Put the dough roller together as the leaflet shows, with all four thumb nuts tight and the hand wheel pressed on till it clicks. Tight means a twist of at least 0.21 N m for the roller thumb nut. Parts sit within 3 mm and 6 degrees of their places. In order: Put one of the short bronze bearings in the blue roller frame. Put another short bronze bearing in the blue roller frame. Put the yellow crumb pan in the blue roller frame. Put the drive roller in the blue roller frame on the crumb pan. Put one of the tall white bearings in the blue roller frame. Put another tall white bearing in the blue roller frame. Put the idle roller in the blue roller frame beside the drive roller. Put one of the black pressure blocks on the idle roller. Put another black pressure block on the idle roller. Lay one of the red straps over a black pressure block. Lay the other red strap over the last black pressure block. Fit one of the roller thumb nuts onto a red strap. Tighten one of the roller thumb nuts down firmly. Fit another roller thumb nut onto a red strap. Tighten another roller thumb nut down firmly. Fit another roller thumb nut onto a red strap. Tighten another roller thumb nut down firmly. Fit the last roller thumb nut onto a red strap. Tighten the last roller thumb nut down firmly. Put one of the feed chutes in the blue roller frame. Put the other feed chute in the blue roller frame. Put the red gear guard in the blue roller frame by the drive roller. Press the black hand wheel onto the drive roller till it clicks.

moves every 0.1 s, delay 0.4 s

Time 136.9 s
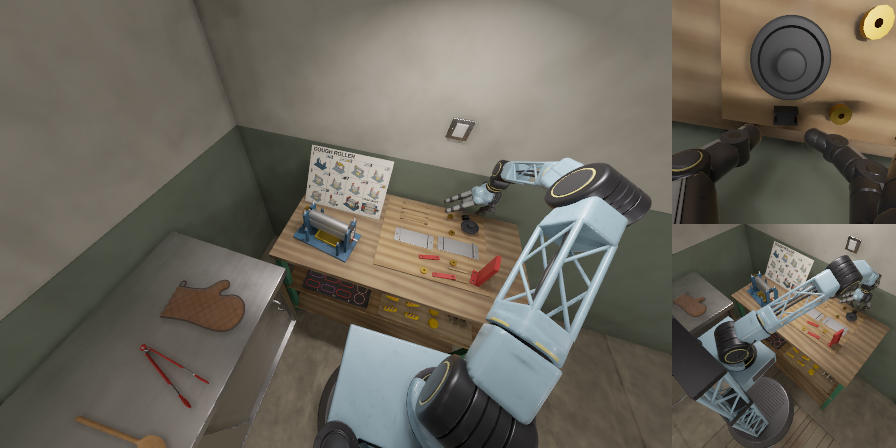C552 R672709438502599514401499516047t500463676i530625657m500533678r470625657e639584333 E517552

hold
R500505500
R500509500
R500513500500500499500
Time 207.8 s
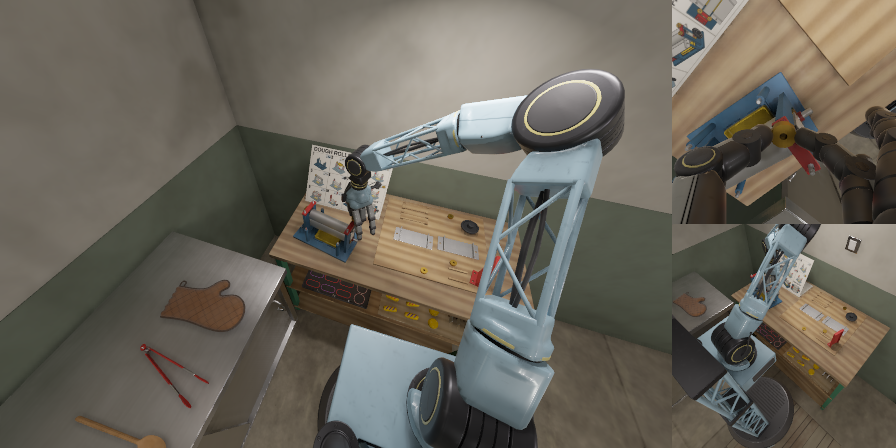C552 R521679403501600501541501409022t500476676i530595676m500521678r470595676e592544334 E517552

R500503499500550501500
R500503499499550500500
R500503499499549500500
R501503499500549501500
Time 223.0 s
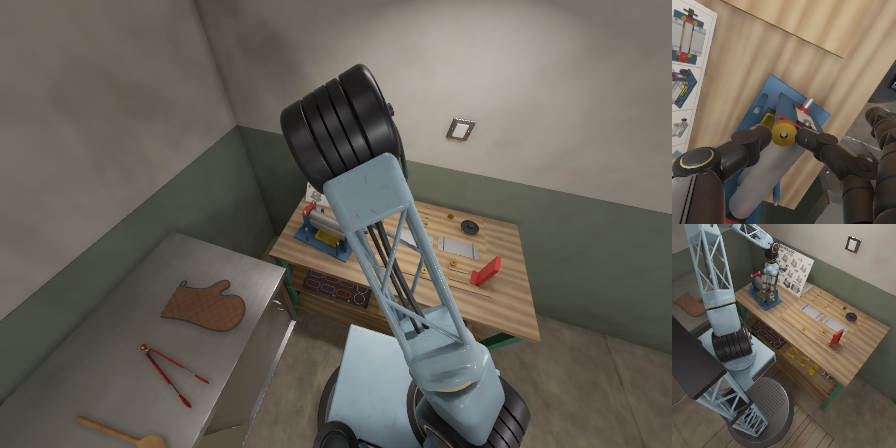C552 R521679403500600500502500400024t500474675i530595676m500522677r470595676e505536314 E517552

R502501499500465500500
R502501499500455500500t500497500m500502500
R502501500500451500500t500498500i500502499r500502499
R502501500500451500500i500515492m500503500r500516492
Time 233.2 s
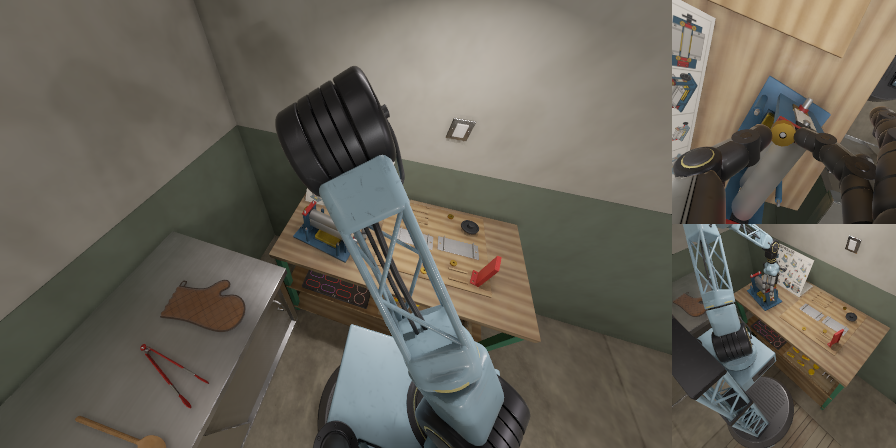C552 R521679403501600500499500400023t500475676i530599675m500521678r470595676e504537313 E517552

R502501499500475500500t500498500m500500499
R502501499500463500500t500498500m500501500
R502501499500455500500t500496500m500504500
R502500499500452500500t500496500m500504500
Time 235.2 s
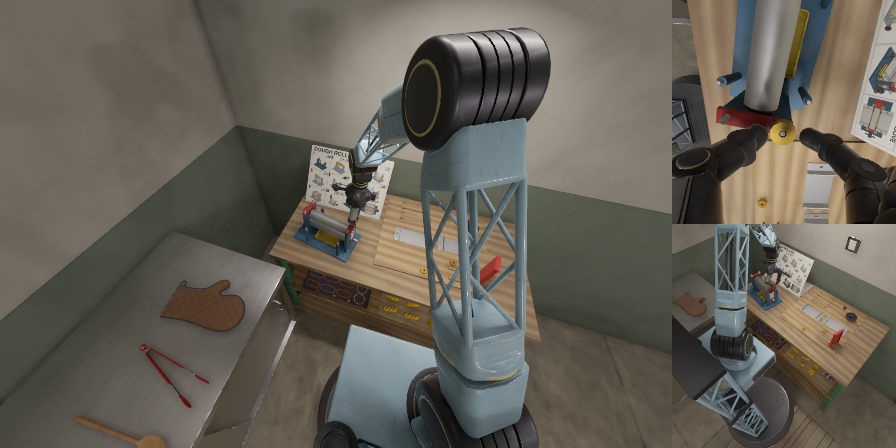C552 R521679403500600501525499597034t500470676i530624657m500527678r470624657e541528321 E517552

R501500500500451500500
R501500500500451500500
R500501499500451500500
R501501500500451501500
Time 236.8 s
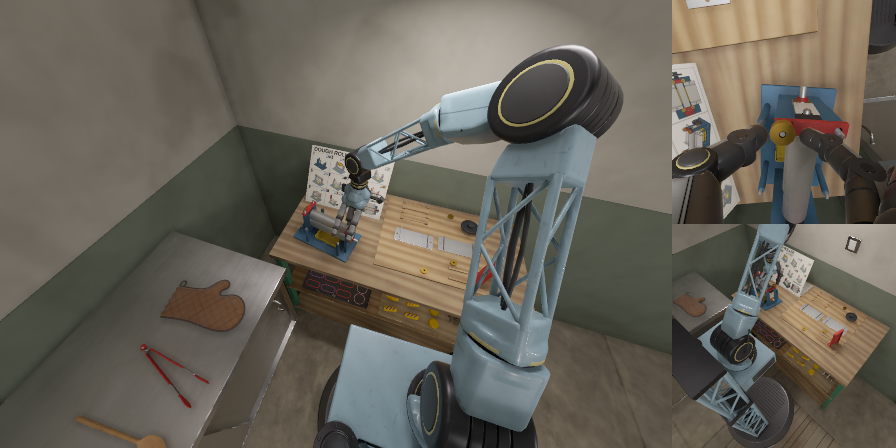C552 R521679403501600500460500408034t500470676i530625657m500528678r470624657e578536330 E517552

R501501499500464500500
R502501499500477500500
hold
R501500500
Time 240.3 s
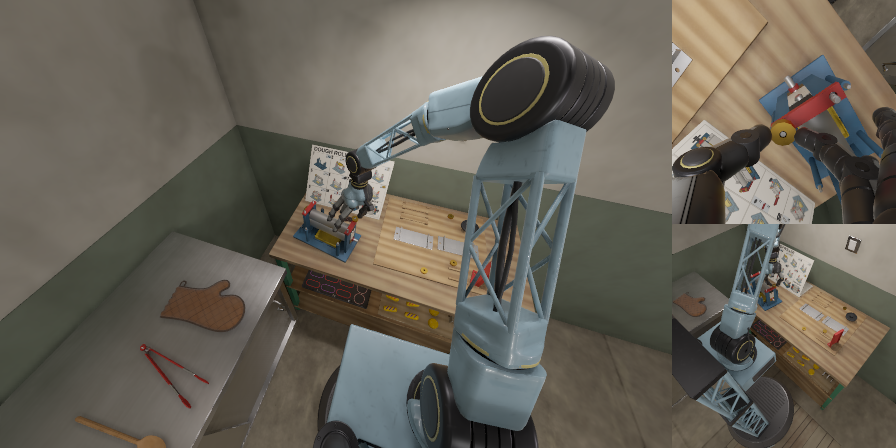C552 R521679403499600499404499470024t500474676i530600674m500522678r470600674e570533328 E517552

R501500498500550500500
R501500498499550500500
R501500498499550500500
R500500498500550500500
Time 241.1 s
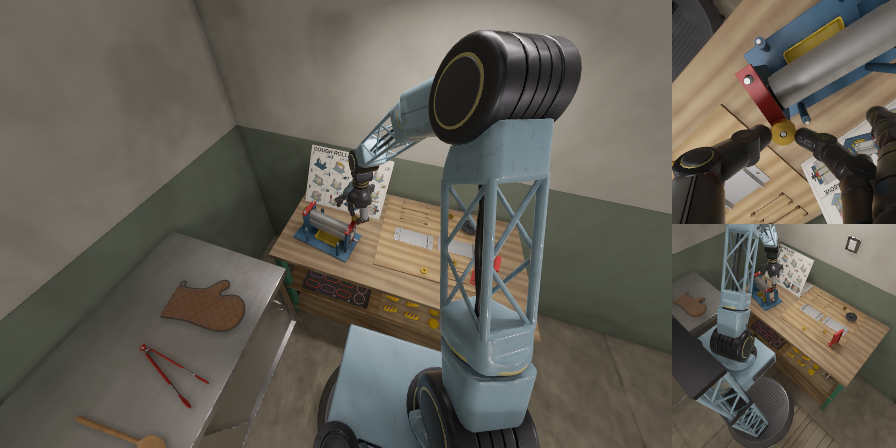C552 R521679403499600500464500593024t500474676i530596676m500522678r470596676e551528324 E517552

R500500499500550499500
R500500499500550499500
R500500499500550500500
R500500499500550500500
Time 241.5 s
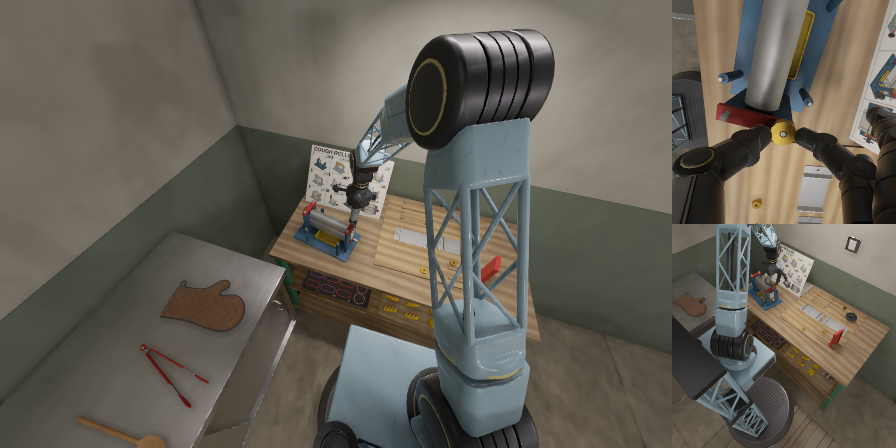C552 R522679403499600500538500593024t500474676i530596676m500522678r470595676e542528321 E517552

R500500499500549500500
R500500500500549499500
R500500500500550499500
R500500500500550500500
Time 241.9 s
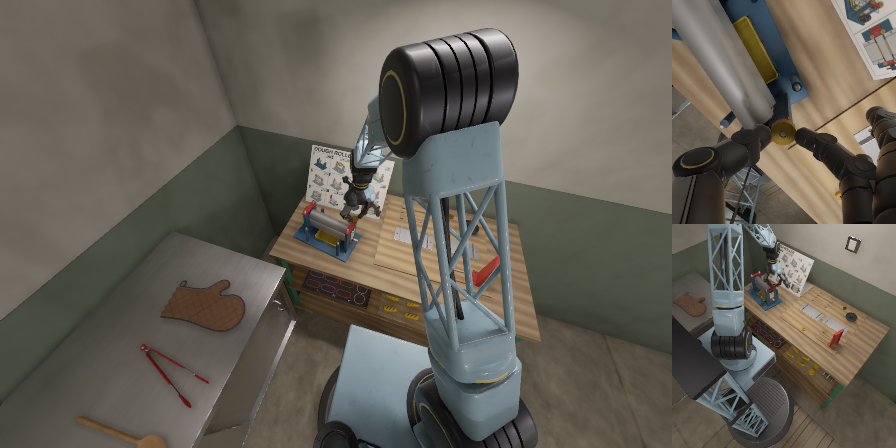C552 R522679403499600500591501541024t500474676i530596676m500522678r470595676e533528319 E517552

R501500500500548500500
R501500500500542499500i500499500m500487495r500499500
R500502500500533499500
R501502500500517500500t500503500i500502499m500493498r500502499
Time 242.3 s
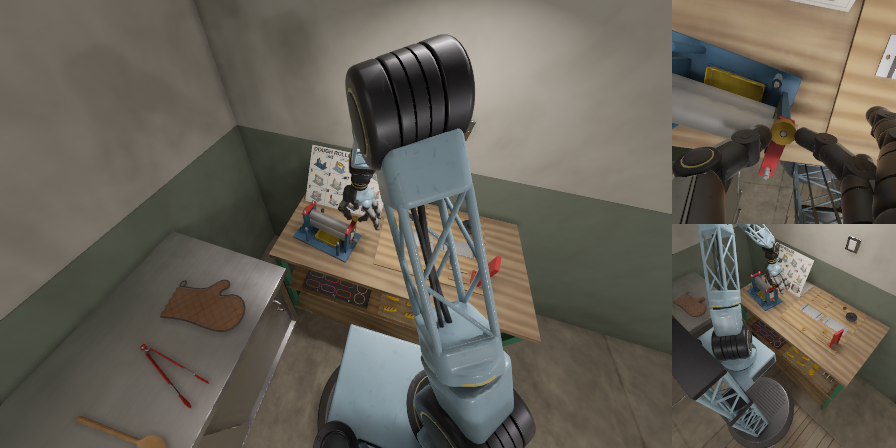C552 R521679403500600500595500468023t500475676i530596676m500522678r470595676e523530317 E517552

R501502500500505500500i500507496m500494498r500508496
Ri500510495r500510495
Ri500510495r500509495
Rt500502500i500503498m500496499r500503498
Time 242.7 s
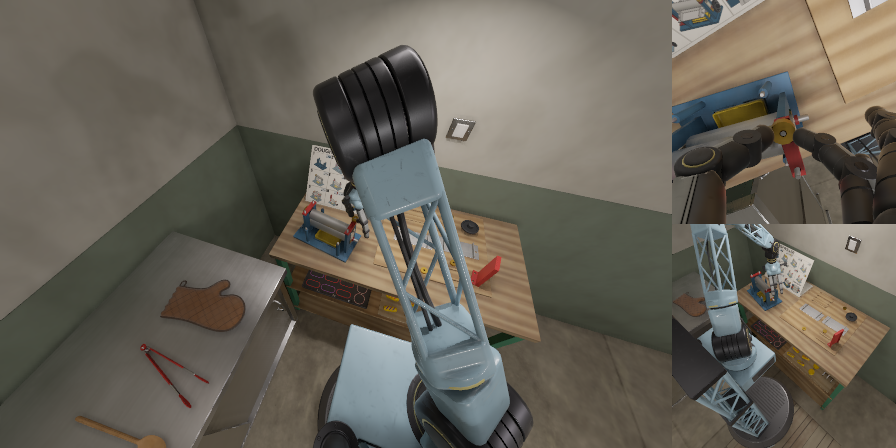C552 R521678403500600501563500423020t500477675i530595676m500520677r470594676e514532315 E517552

R502503499500497500500t500501500i500496502m500499500r500496502
R501503499500494500500t500499500i500493503m500501500r500494503
R502503499499487500500
R502503499499478500500t500498500
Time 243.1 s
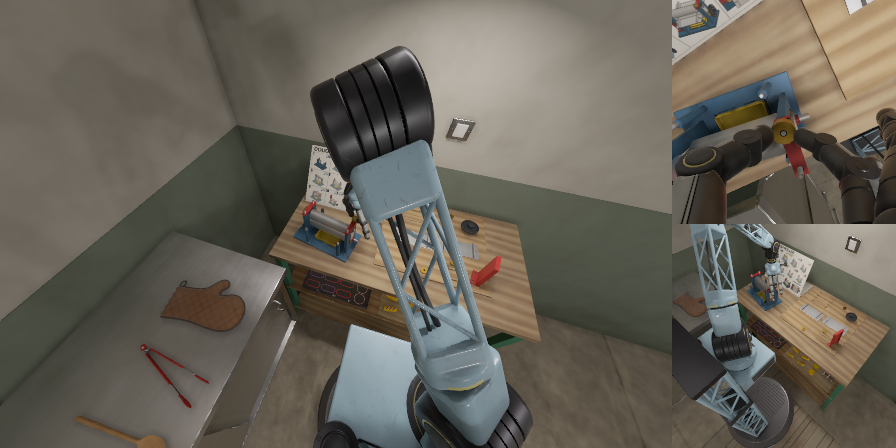C552 R521678403500600501562500421020t500477676i530605671m500521677r470605671e513532315 E517552

R502503499500467500500t500498500m500501500
R502502499500458500500t500495500m500504500
R502501499500454501500t500495500m500504500
R502501500500456501500m500504500
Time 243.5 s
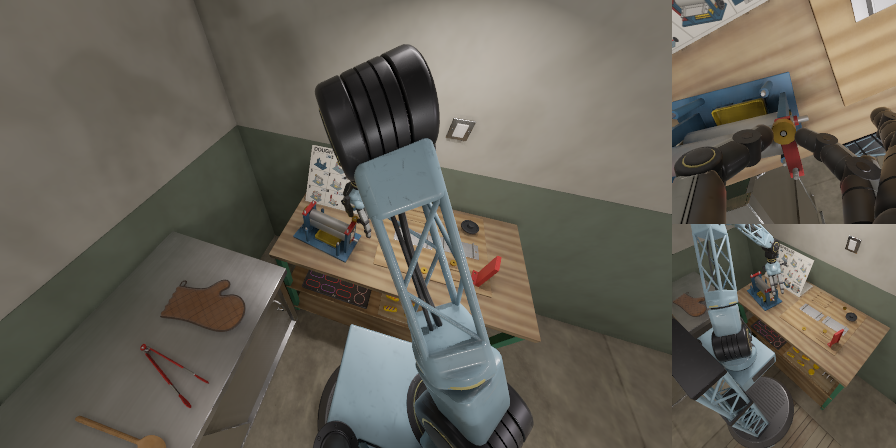C552 R521678403501600501569500427023t500476676i530599674m500522678r470600674e515532315 E517552

R502500500500463500500i500505498m500501500r500504498
R501501500500473500500i500512493m500501500r500515492
R501504500500487501500i500515491r500519488
R502506500500497501500i500515491r500516489
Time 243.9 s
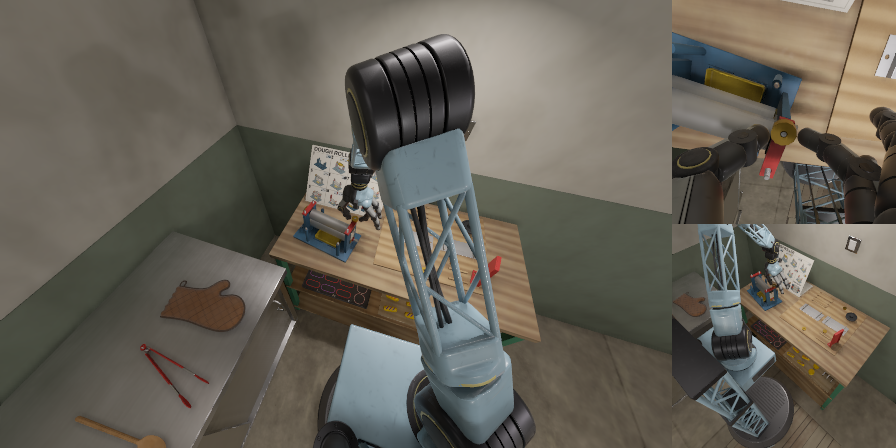C552 R521679403500600501599500485032t500471676i530598674m500526678r470599674e522530317 E517552

R501506499i500511493r500511491
R501504499500500500500i500510493r500507494
hold
Ri500504496r500502498
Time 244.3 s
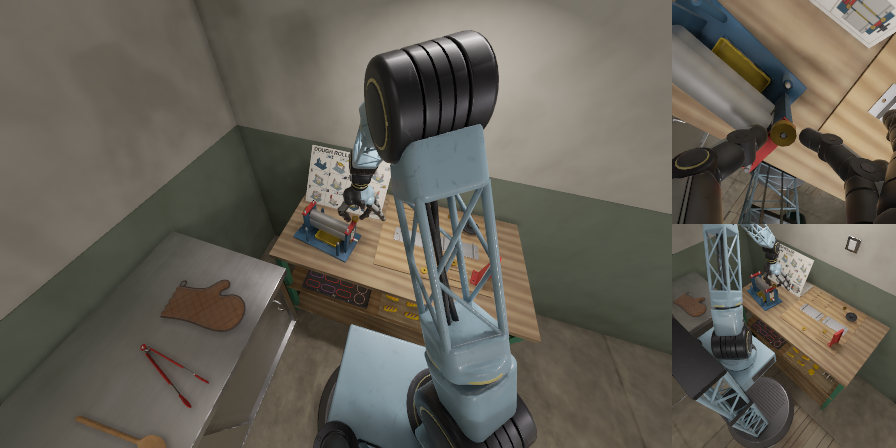C552 R521680403500600501598500518034t500470676i530611667m500527678r470615665e528529318 E517552

hold
Rt500502500i500502498m500498500r500501499
R501501500500502500500t500505500m500496500
R501501500500503500500m500496500
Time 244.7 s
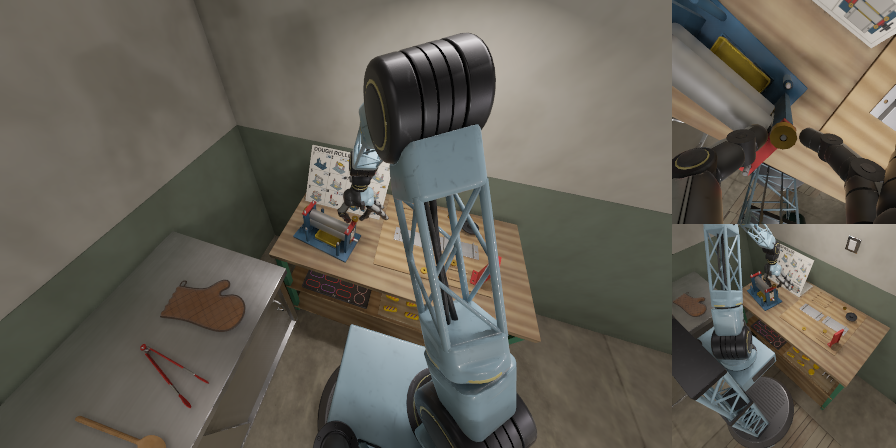C552 R521681403500600501598500518034t500470676i530623659m500527678r470623658e528530319 E517552

R501501499500503500500t500505500m500496500
R501501499500502500500t500502500m500496500
R502500500500504500500t500499500m500496500
R502501500500506500500t500506498i500502498m500491497r500499501
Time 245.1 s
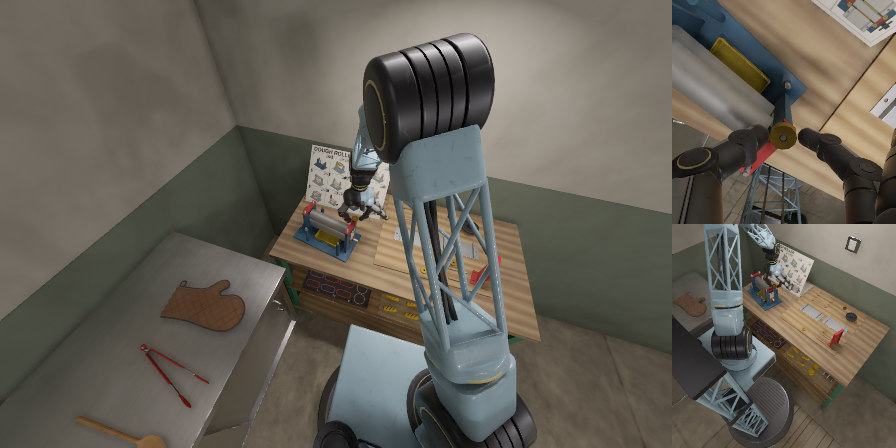C552 R521681403500600501599500516029t500472676i530621660m500525678r470624657e528530319 E517552

R501501499500508500500t500516494i500499501m500479491r500495504
R501501499500510500500t500524490i500495504m500468484r500493506
R501500499500514500500t500523490i500493506m500467484r500492506
R501500500500517500500t500523491i500492506r500492506
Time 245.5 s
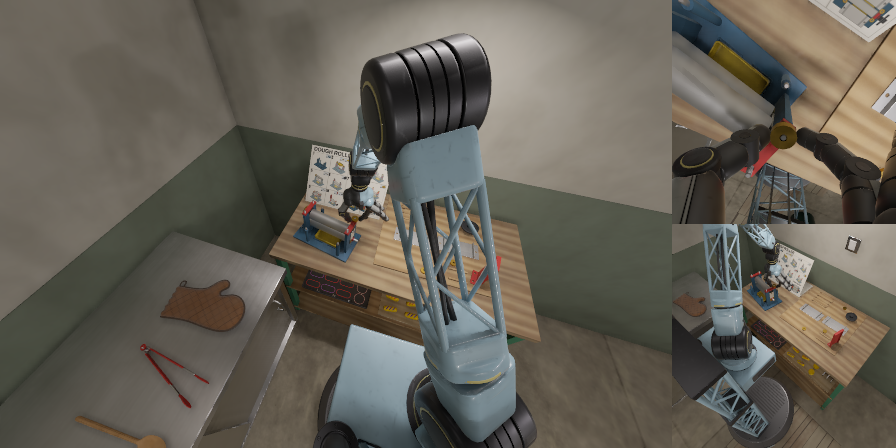C552 R521681403500600501599500511026t500473676i530621660m500522678r470624657e527530319 E517552

R501500500500518500500i500492506r500492506
R501500499501518500500i500493504r500492505
R501500499501517500500r500492505
R501500500500518500500i500497502r500492505
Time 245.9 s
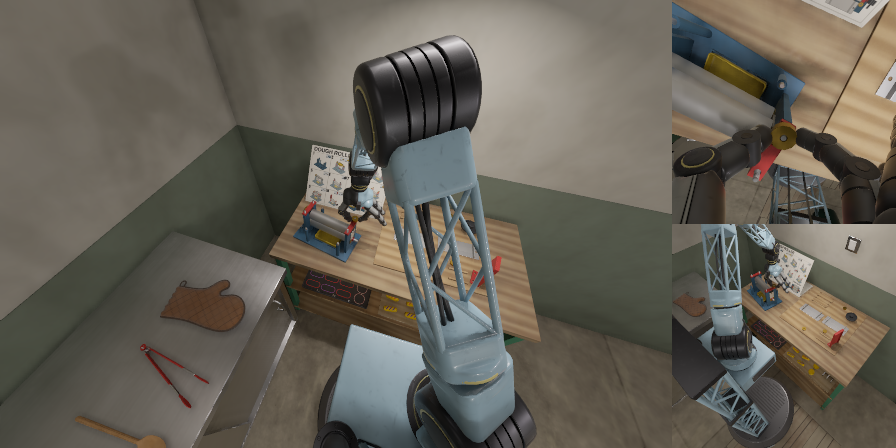C552 R521681403500600501600500496021t500476675i530616664m500521677r470618662e525530318 E517552

R501500500500518500500i500493504r500492505
R501500500500517500500r500492504
R501500499500512501500i500497502r500492504
R501500499500508501500i500497501r500494503
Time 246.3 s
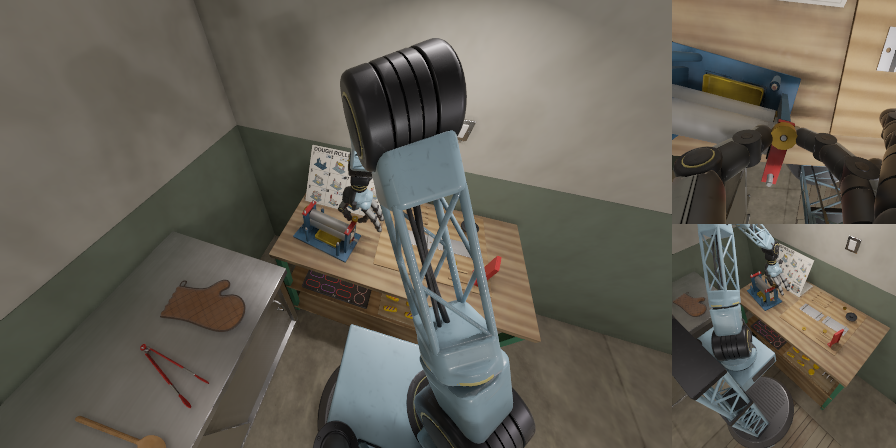C552 R521681403501600501595500468021t500476675i530607670m500521677r470607670e521531317 E517552

R502500499500507500500
R501500500500507500500
R501500500500507500500i500497501
R501500500500507500500i500496502
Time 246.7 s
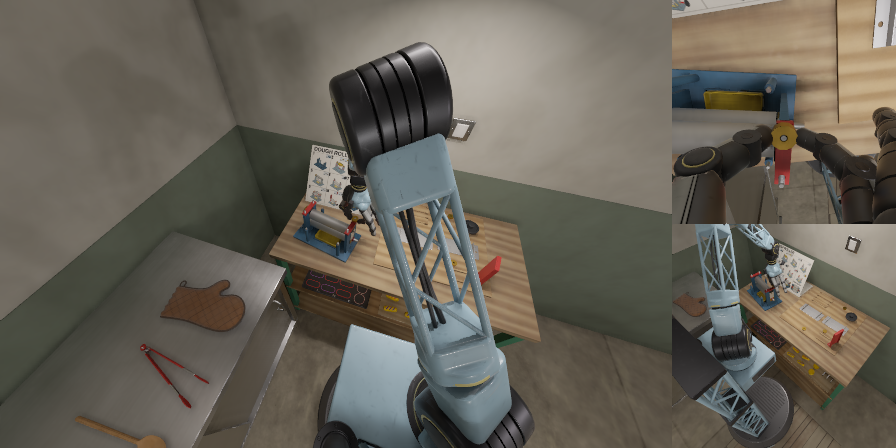C552 R521681403500600501586500449021t500476675i530602674m500521677r470597675e518532317 E517552

R501501499500500500500
hold
hold
hold
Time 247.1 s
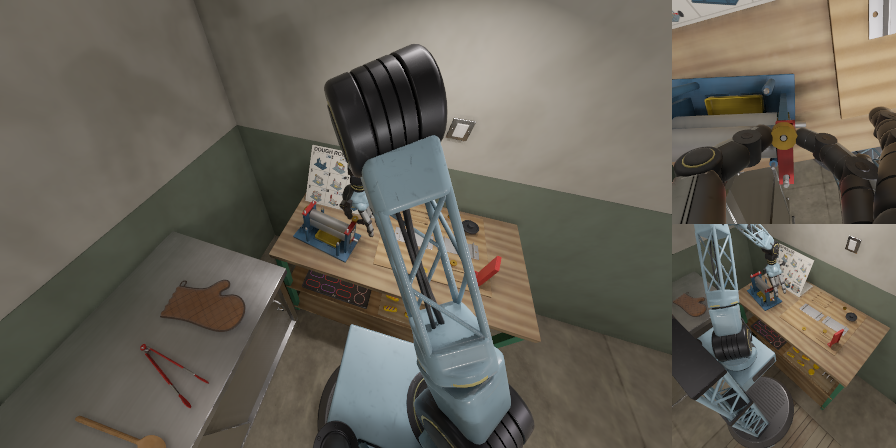C552 R521681403501600501581500442021t500476675i530597675m500521677r470595676e517532316 E517552

hold
Rt500521491m500468485
R501500499t500511496m500484494
R501499499t500499500m500499500
Rm500501500
R501498499
R501493500t500500499
R504487500500498500500t500499500m500500499
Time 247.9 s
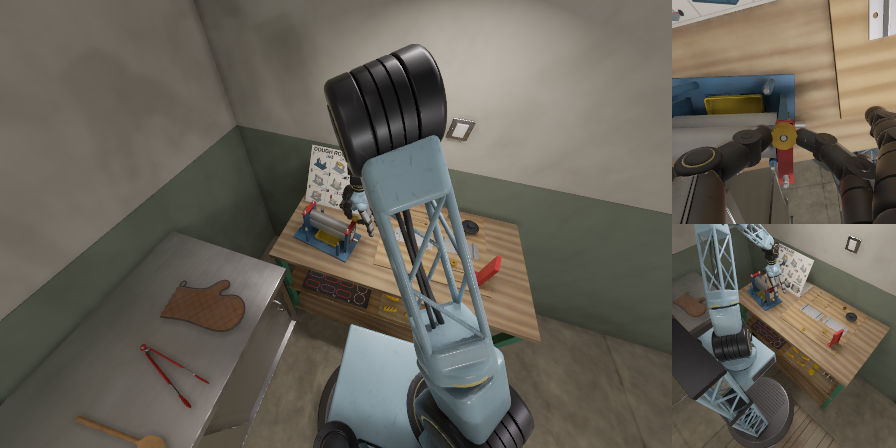C552 R521681403501600501582500443022t500476675i530595677m500521677r470595676e517532316 E517552

R514482497500488500500t500495500i500504498m500504500r500504498
R526481493500477500500t500492500i500516491m500509500r500516491
R534488491500467501500i500522486r500520489
R537497490500462501500t500495500i500521486r500520488
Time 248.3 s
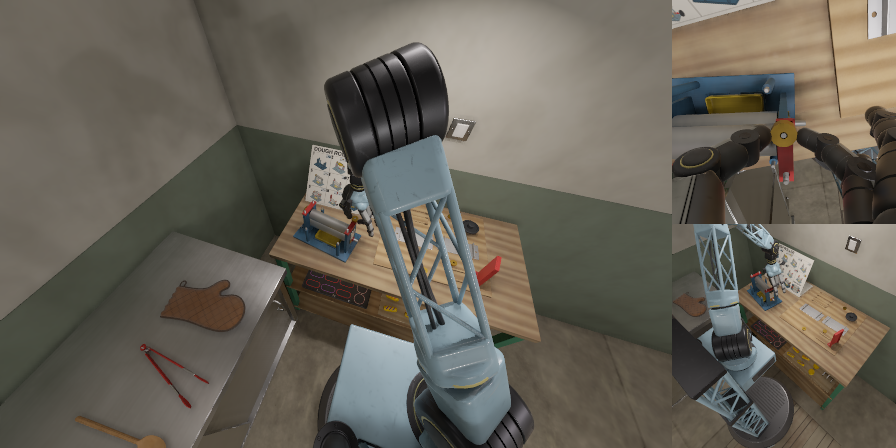C552 R521679402501600501582500443026t500474675i530595677m500524678r470595676e517531315 E517552

R539504490500460500500i500514490r500514489
R540507489499461500500i500508494m500501501
R542509489500462500500i500505496r500505496
R545512488500463501500r500509492
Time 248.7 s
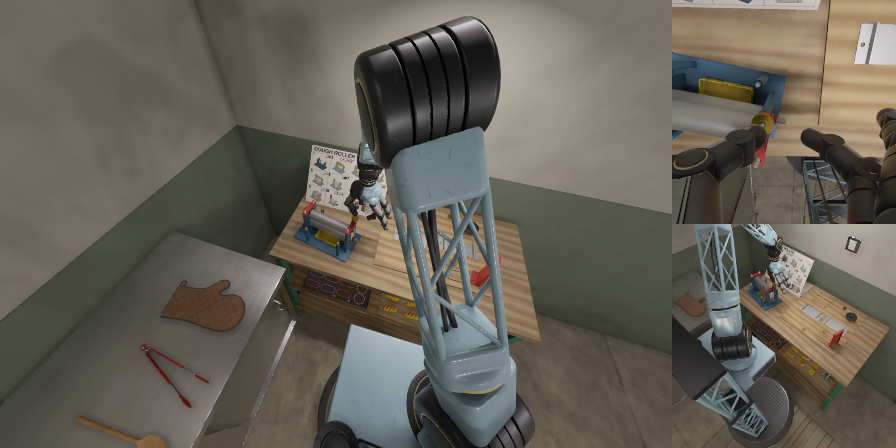C552 R530672400500600501596500471039t500468675i530608669m500530678r470608669e526525312 E517552

R547514487500463500500r500508493
R548514487500464500500r500504496
R547514487500465500500r500501499
R547513488500466500500
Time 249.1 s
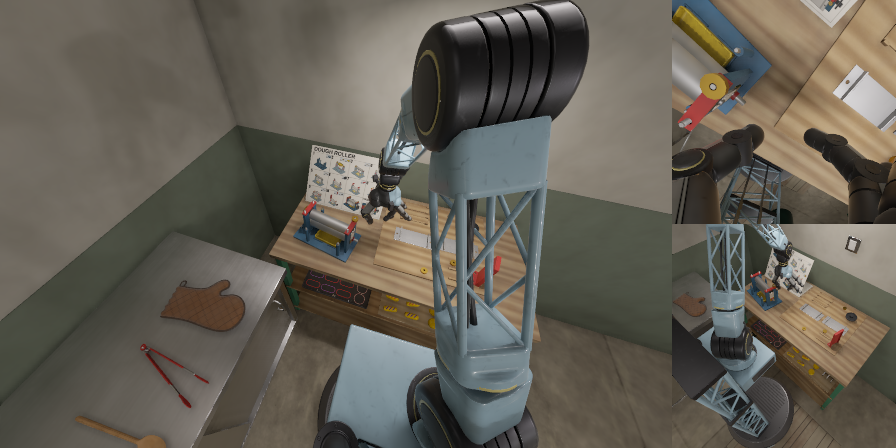C552 R546675396500600501596500529043t500466675i530623658m500533678r470618663e542522313 E517552

R546514487499466500500
R546514487500466500500
R547514487500466500500
R547513487500466500500
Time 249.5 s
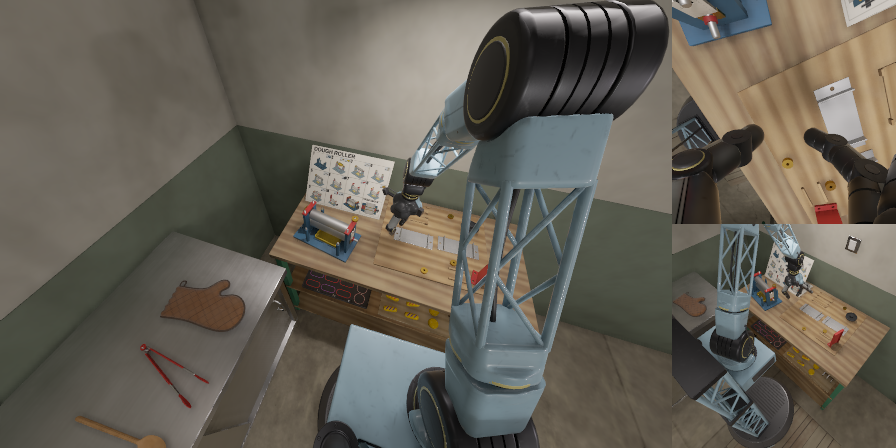C552 R564680391499600501571500570043t500466675i530625657m500533678r470625657e558522315 E517552

R546514488500466500500
R546514488500465500500
R547515487500465500500
R546515487500463500500
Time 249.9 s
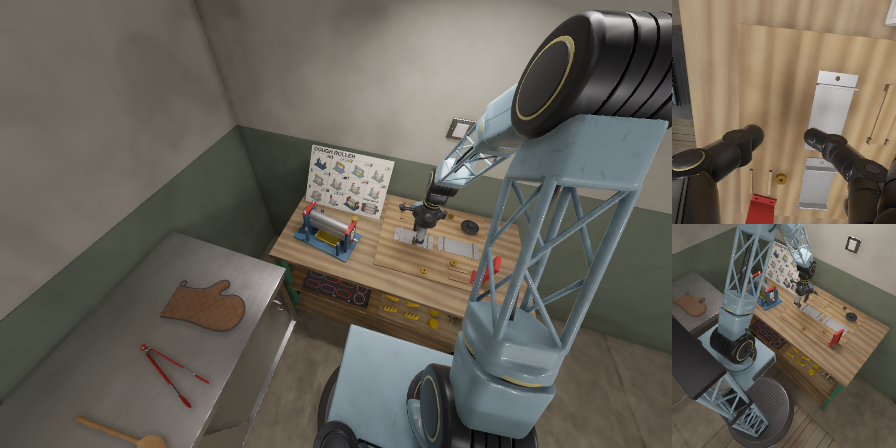C552 R585686385499600500521500598043t500466675i530625657m500533678r470625657e575524316 E517552

R544516488500461500500
R542517489501459500500
R539518490501457500500
R537523490501462500500
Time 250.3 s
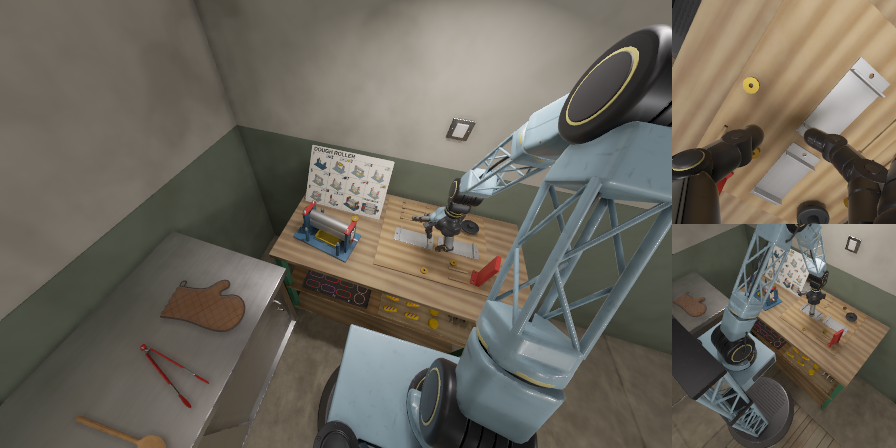C552 R605692379499600500469500595043t500466675i530625657m500533678r470625657e593527315 E517552

R536530490500470500500
R526530493500479500500
R513525497501487500500
R503516499501493499500
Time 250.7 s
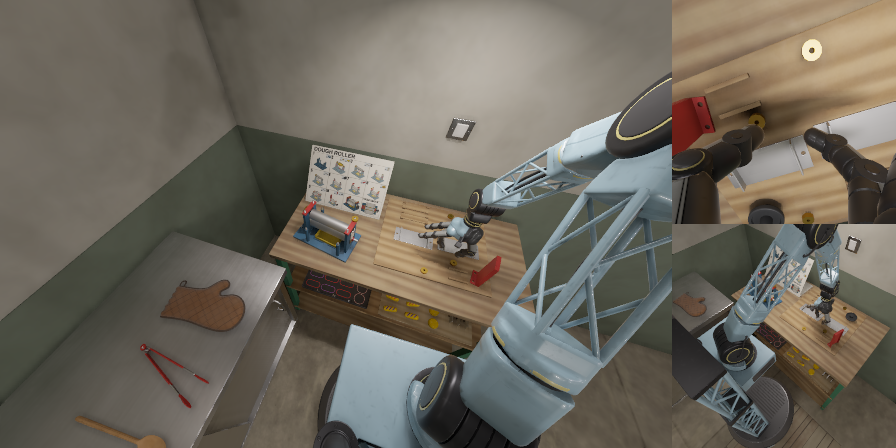C552 R620697375499600500425500566043t500466675i530625657m500533678r470625657e613533311 E517552

R501509499
hold
hold
R501501500
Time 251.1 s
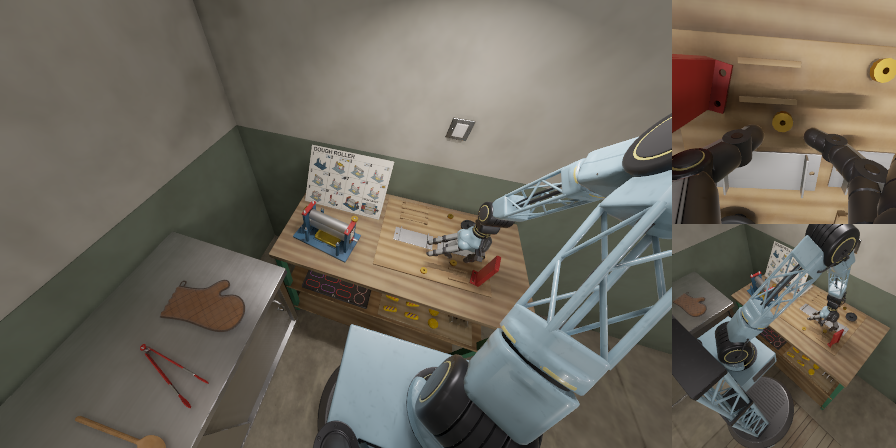C552 R633710371499600500404499528043t500466675i530625657m500533678r470625657e626543312 E517552

hold
hold
hold
hold
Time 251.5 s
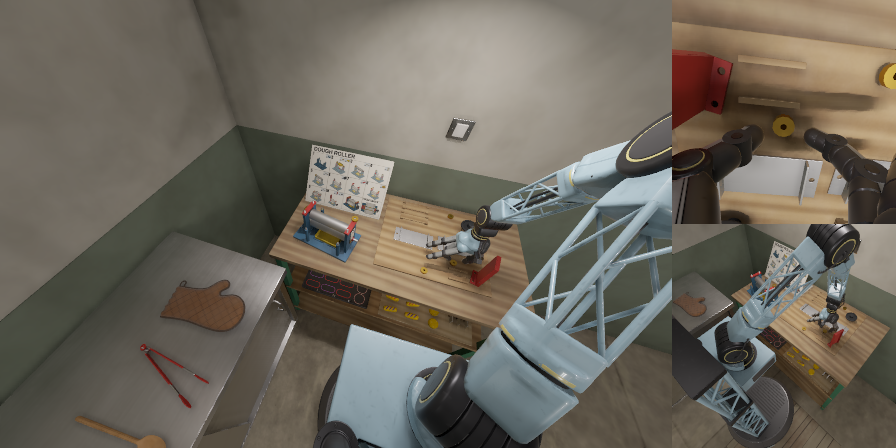C552 R633712371500600500403500526043t500466675i530625657m500533678r470625657e626544313 E517552

R501504501
R502506501
R502507502499500501500
R502506501
R502507501
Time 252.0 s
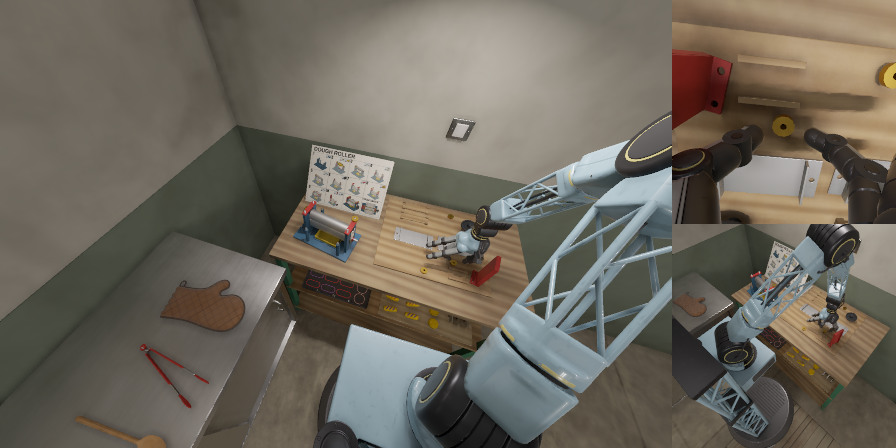C552 R633712371500600500403500526043t500466675i530625657m500533678r470625657e626544313 E517552

R501507500
R501507500
R501507500
R501507500
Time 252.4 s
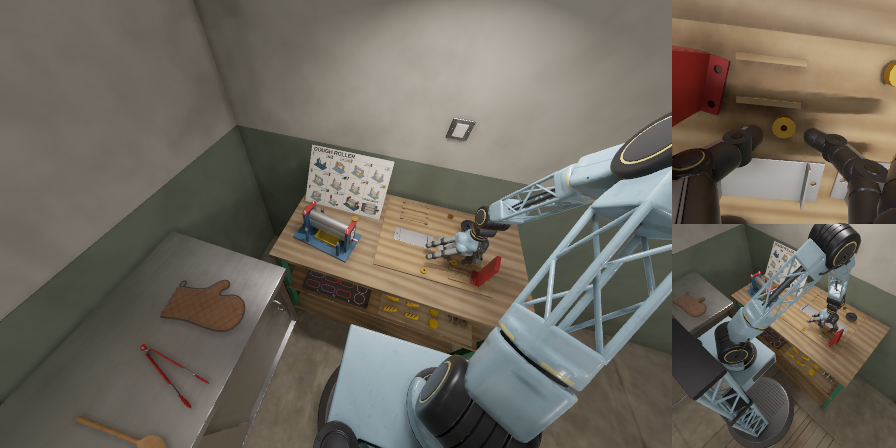C552 R633715372499600499403499526043t500466675i530625657m500533678r470625657e627546315 E517552

R501507500
R501506500
R501506500
R501507500
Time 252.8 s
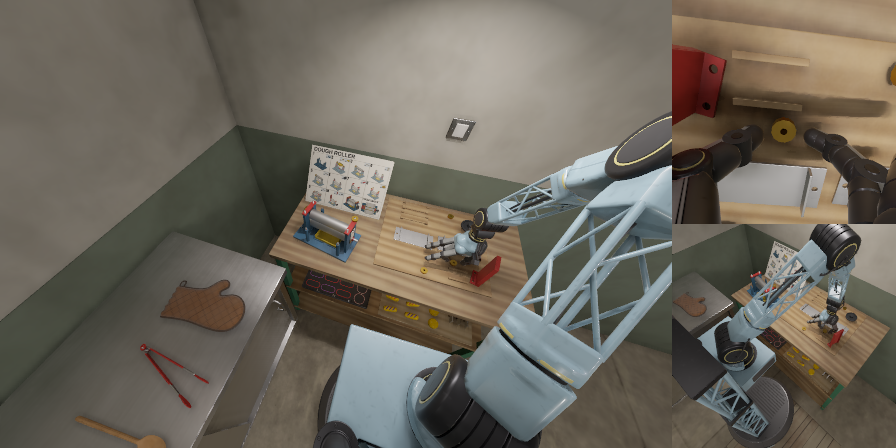C552 R633717372499600499403499526043t500466675i530625657m500533678r470625657e628548316 E517552

R501507500
R501501500
Rt500499501
hold
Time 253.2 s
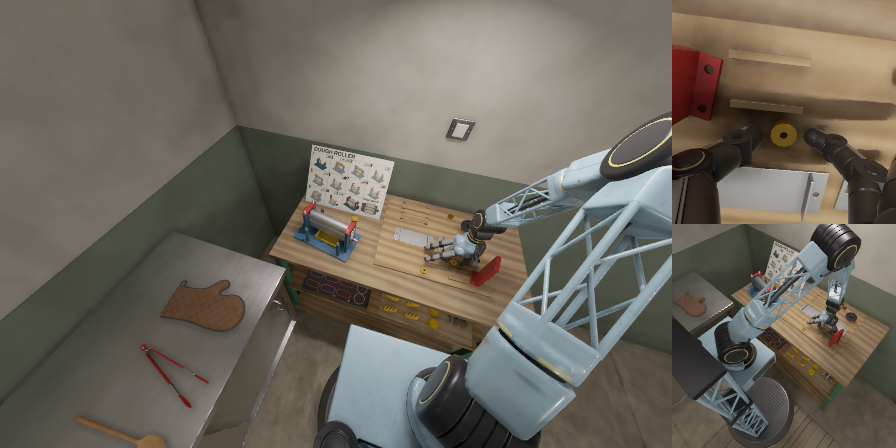C552 R633719372499600499403499526043t500466675i530625657m500533678r470625657e628549318 E517552

hold
hold
hold
Rt500501500m500499500
Rt500504500m500495500
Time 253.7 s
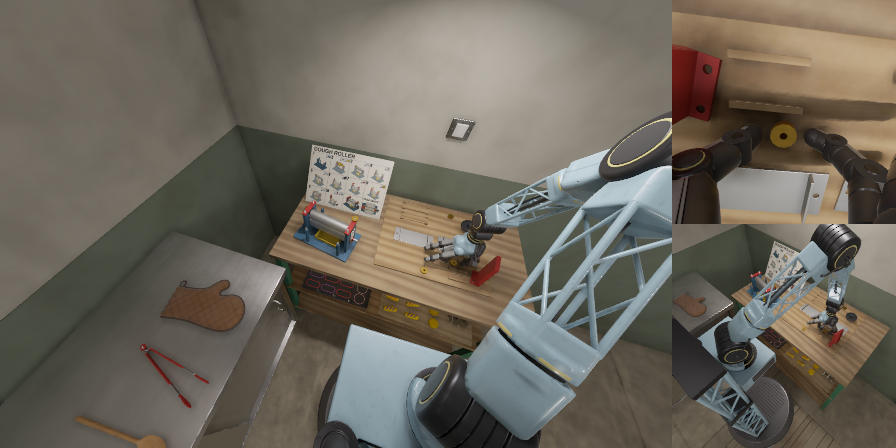C552 R633720372499600499403499526044t500465676i530625657m500533678r470625657e628550318 E517552

Rt500505500m500494500
Rt500505500m500494500
Rt500505500m500494500
Rt500505500m500494500
Rt500505500m500494500
Rt500505500m500494500
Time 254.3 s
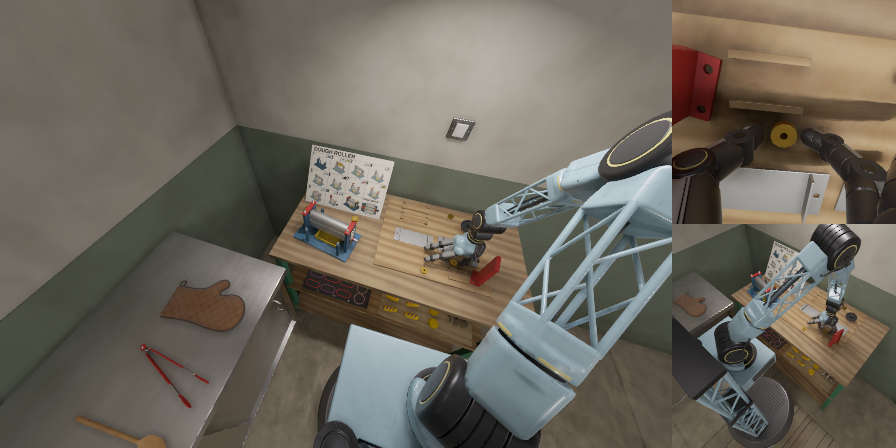C552 R633720372499600499403500526036t500468676i530625657m500528678r470625657e628549318 E517552

Rt500502500m500497499
Rt500505498i500498502m500491496r500497503
Rt500509497i500494505m500486494r500493506
Rt500510496i500491508m500485494r500493506
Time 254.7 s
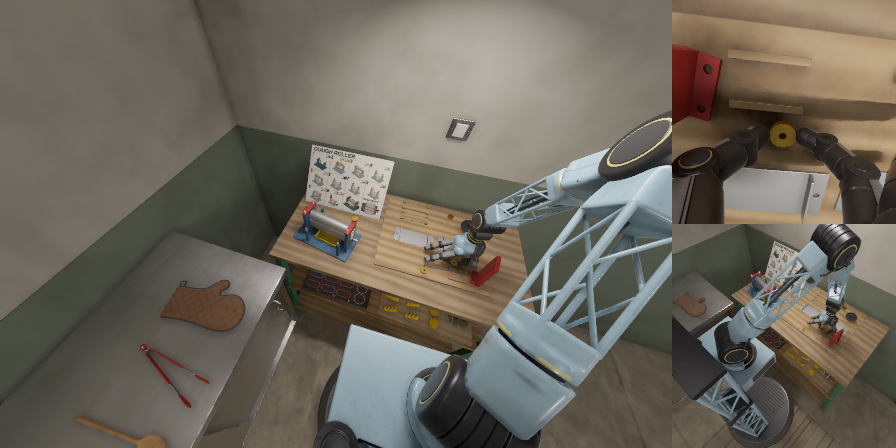C552 R633720372499600499403500526027t500472676i530625657m500523679r470625657e628549318 E517552

R501501500500499500500t500511497i500492507r500492506
R501496500t500510497i500492506r500492506
R500489500500499500500i500492506r500492506
R489482501500496500500r500492505
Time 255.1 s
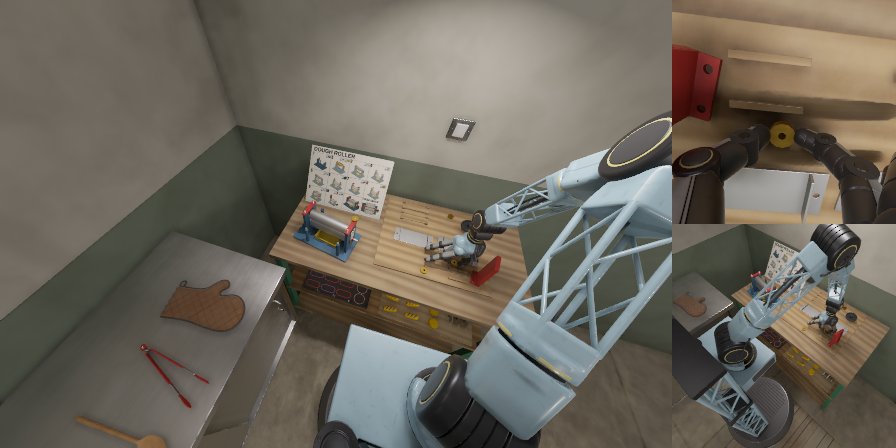C552 R633720372499600499403500526024t500473676i530621661m500521678r470620661e628549318 E517552

R474478502500493500500r500492505
R461477504500481500500i500499500r500493504
R454478505500466500500r500492504
R449479506500459501500
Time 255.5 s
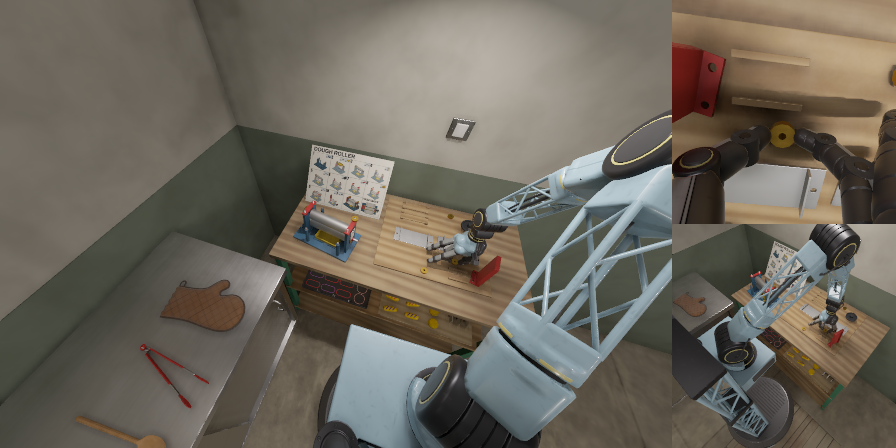C552 R633716372500600499403500524023t500474676i530609670m500521678r470611668e627548317 E517552

R444478506499460501500i500495503r500494503
R442477507499462500500i500493504r500494503
R440478507500464500500
R440478507500466501500
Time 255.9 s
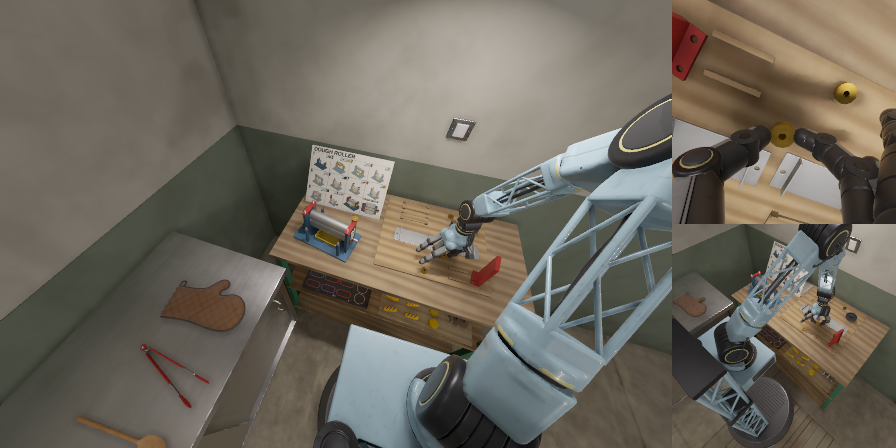C552 R615706374500600500401500488023t500474676i530607670m500521678r470601673e620540314 E517552

R441478506500466501500i500497501
R441478507500466501500
R440478507500466501500i500497501
R441478507500466501500i500496501
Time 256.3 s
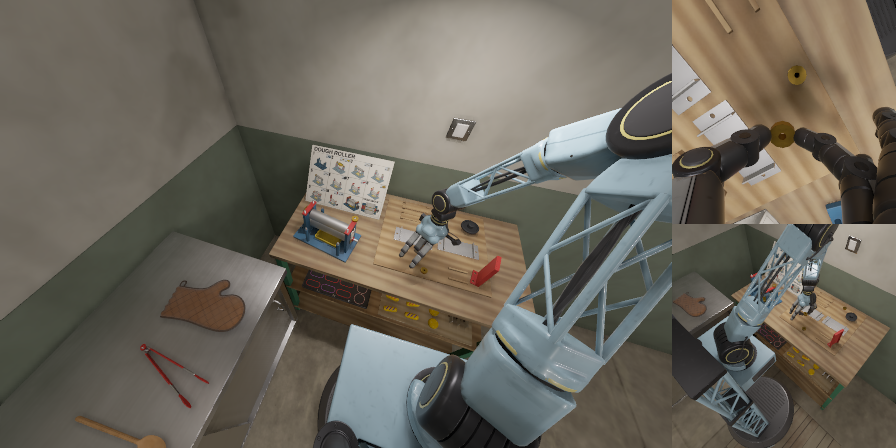C552 R589696378501600499423501436023t500474676i530601674m500521678r470595676e612534313 E517552

R441478507500466501500
R441478507499466501500
R441479507499465501500
R442480506500462501500
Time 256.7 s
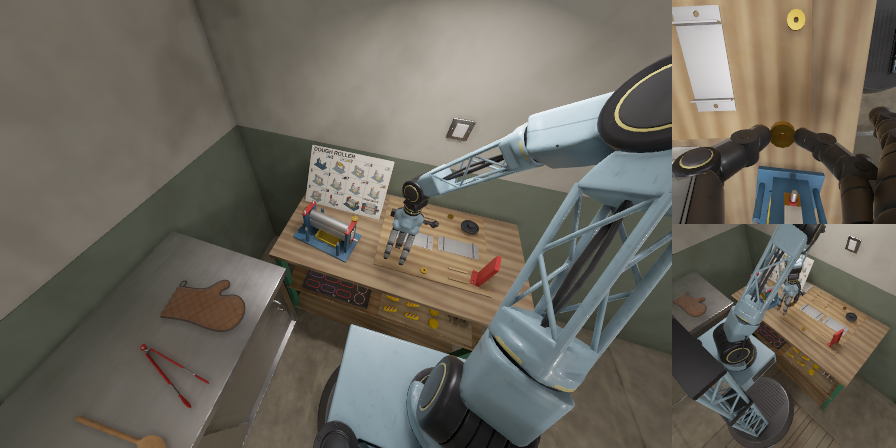C552 R563686381502600500464501407023t500474676i530597675m500521678r470595677e605530313 E517552

R444481506501459501500
R449485506500464501500
R455489506500473501500
R467498504500483501500
